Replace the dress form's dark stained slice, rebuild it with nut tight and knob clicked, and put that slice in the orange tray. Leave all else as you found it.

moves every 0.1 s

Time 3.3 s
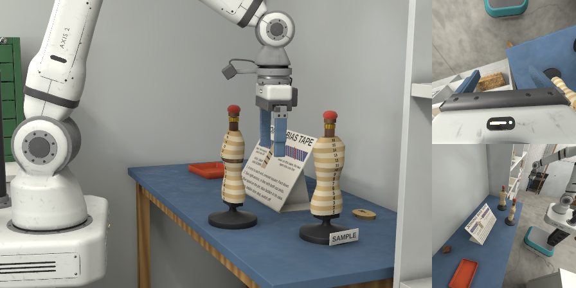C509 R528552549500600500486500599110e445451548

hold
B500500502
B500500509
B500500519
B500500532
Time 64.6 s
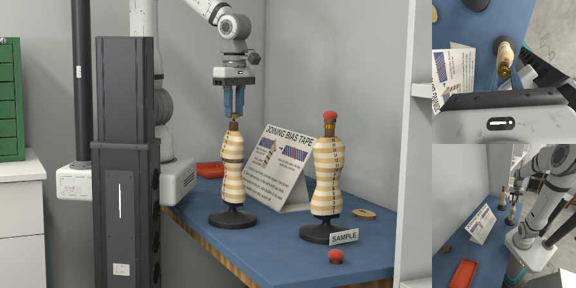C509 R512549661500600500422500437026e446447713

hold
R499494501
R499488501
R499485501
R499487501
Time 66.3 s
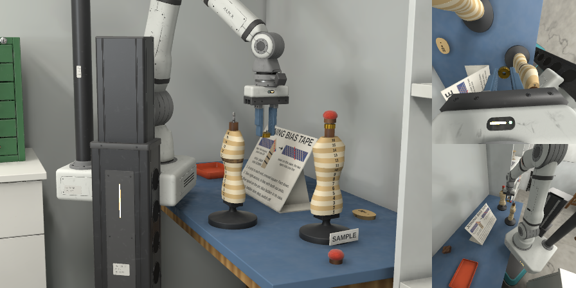C509 R533561656499600500408499460026e468450698

R528546503500520499500
R525547505500520499500
R522547506499520499500
R520549508499520500500
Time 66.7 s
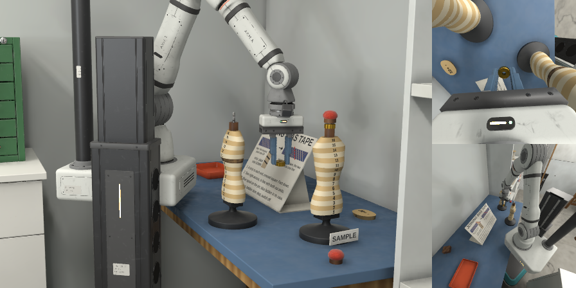C509 R544583658500600500400500491025e486456690

R520551509500519500500
R520553510500518499500
R519553510500517499500
R518553507500513499500
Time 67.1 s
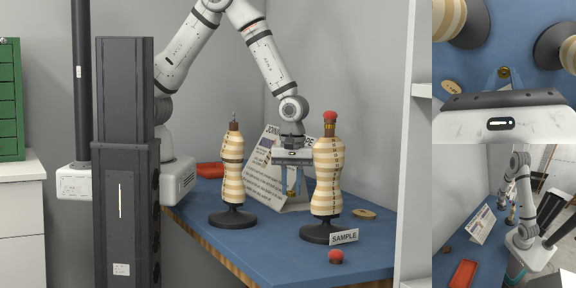C509 R552605662500600500401500516025e504467684

R516551503500509499500
R510541500500505500500
R504529500
R501517500
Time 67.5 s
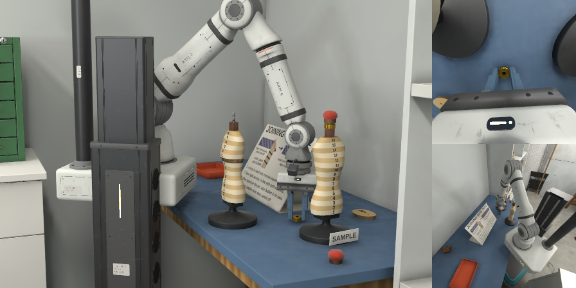C509 R556620662499600500403499522025e517479680

R500509500
R500504499
hold
hold
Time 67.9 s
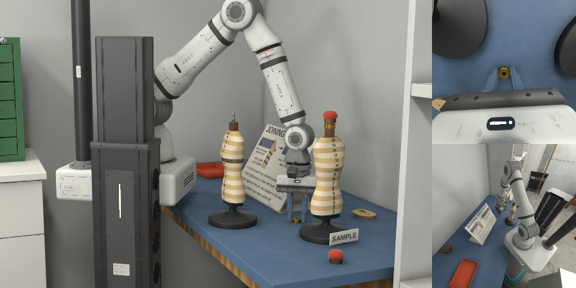C509 R556622662500600500403500522025e518480680

R500502499500500500516
R500500499500500500520
hold
hold
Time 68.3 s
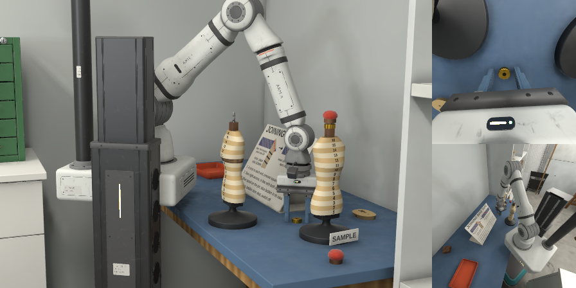C509 R556622662500600500403500522045e518480679

hold
R500497500
R498486500498503500500
R494473499496507501500
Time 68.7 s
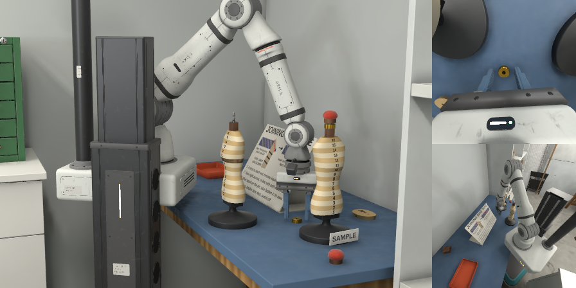C509 R555618662500600498403500525045e516478680

R489460498494511502500
R485453498492514503500
R481449500491517504500
R480449503490519504500
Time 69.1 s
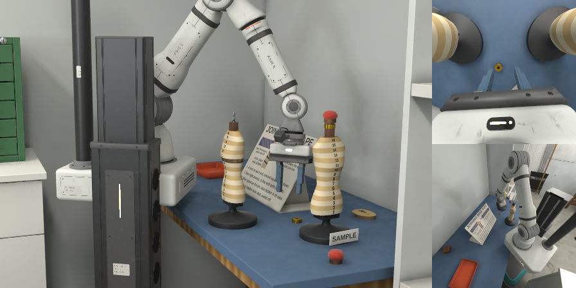C509 R549599662494599488411500545045e504466688

R480451508490520506500
R479452513490521507497
R475453513490522508500
R471454509491522509500
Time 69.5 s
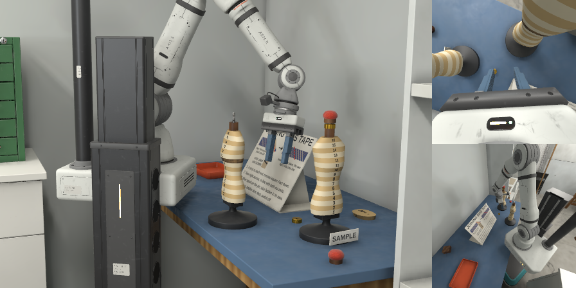C509 R541581666482596479426501567043e491457697

R468455502492521510500
R466455497493520510500
R464456494494519510500
R464457493495518509500
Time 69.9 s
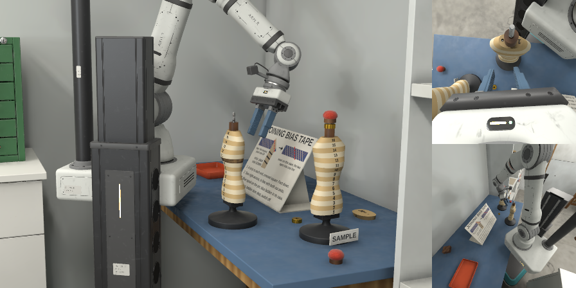C509 R525560665461589477450501587042e479452701

R465458491496516508500
R466461490497513508500
R471470491499508505500
R479481494
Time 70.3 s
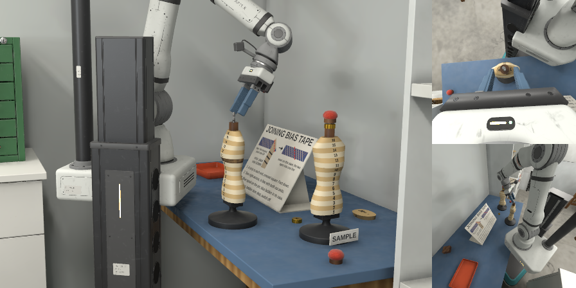C509 R513546662451585481464500593042e468449703

R488490497500501501500
hold
hold
hold
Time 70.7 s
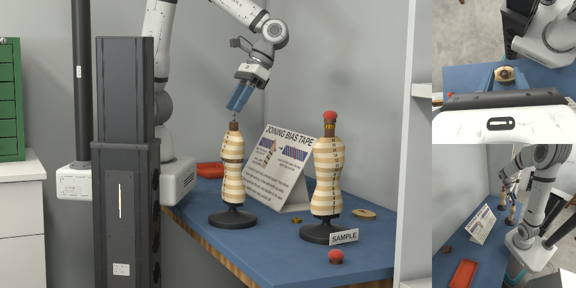C509 R511545661451585481465500594042e465449704

R501514499
R502527499
R502529499
R500521500
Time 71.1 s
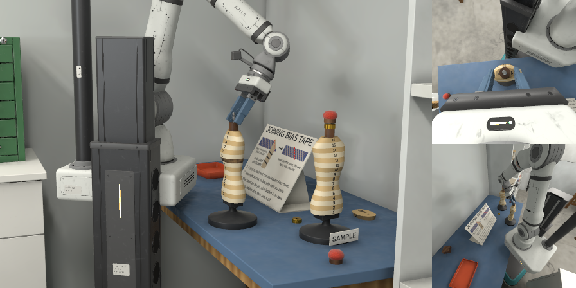C509 R511553661450585481465500594042e470450702

R499511500
R500504500500499500500
hold
R500500500500500500460
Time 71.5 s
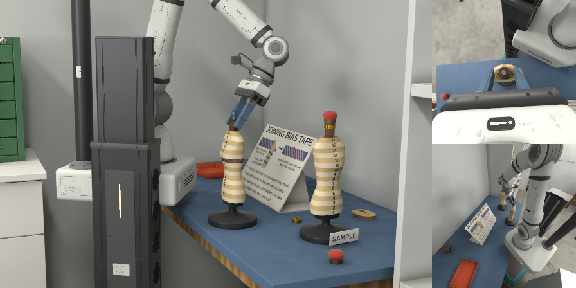C509 R511556661451585481464500593042e471450701

R500500500500500500460
R500500500500500500460
R500500500500500500462
hold
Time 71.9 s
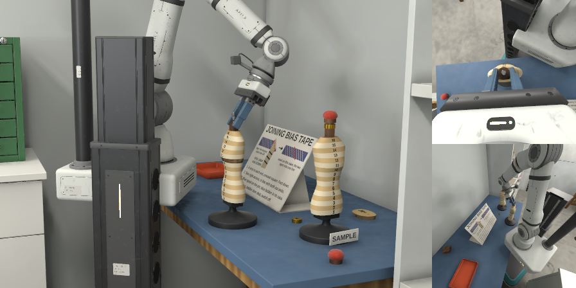C509 R511556661450585481464500593024e471450701

hold
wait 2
R500486500
R500471500
R500464500
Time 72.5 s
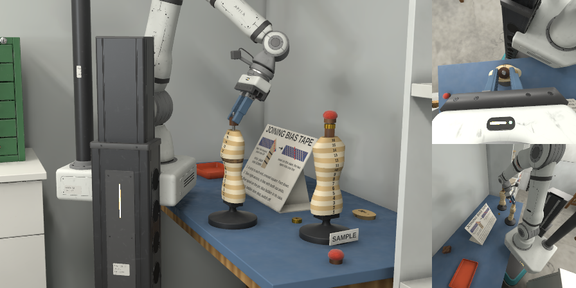C509 R511550661451585481464500593024e468449702

R500468500
R500481500
R500493500
hold
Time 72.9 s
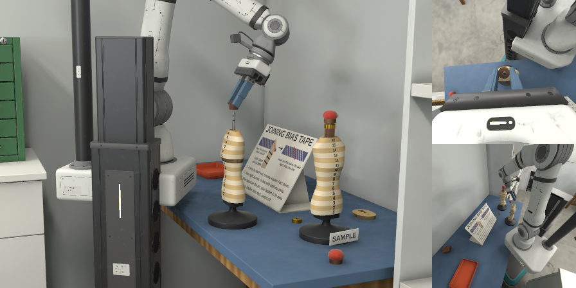C509 R511542661451585481464500593024e464448704

hold
R503505512500501500500
R506511526500502500500
R509520537500503500500
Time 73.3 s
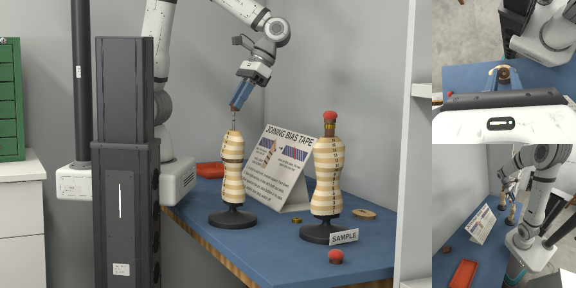C509 R512543664450585481465500594024e465449705

R509527541500505500500
R507536539501506500500
R504543535501507500500
R500548527501507499500
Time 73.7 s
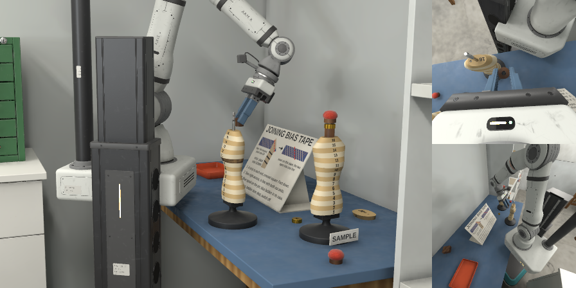C509 R516558682448584485473500596024e474450705

R496550520500507499500
R492552515501508499500
R491553511501507500500
R490553508500507500500
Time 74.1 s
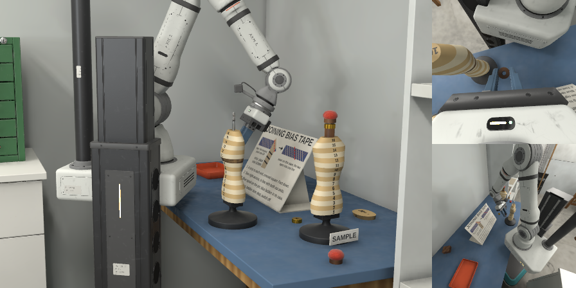C509 R513579688447584491483500599024e489455703

R489553507500506499500
R488552506500506499500
R488552505500506499500
R490552504
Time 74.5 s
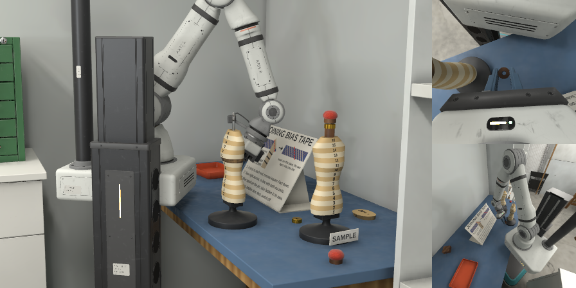C509 R508602691447585495492500600024e506465700

R492549504500503500500
R495539502
R499527501
R500516500
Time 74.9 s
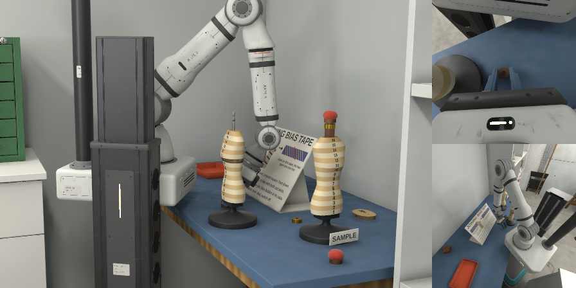C509 R506618692446584497495500600024e520477697

R500509500
hold
hold
R500502500500500499515
